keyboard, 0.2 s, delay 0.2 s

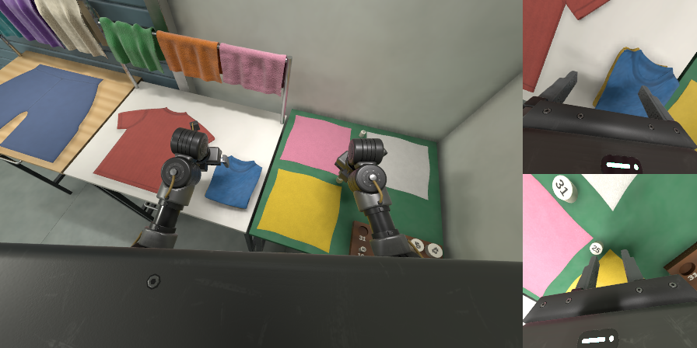R 301 700 353, 12 99 9, 62 0 -79, 41. L -179 660 397, 1 96 29, 100 0 -4, 110. Base. Camera 1563, 0 88 48, 100 0 0

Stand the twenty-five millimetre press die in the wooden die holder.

R> f17 w1
